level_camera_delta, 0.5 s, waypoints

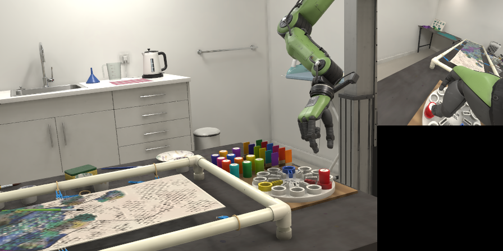R 334 312 1095, 14 96 -23, -82 -2 -57, 26, tips 15 19 124, 15 75 126, 7 44 74, -10 40 66. Base. Camera 450, -2 21 98, 100 7 0

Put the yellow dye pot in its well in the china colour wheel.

R396508645519550514501t500499500i500500500m500500500r500500499 B500500500
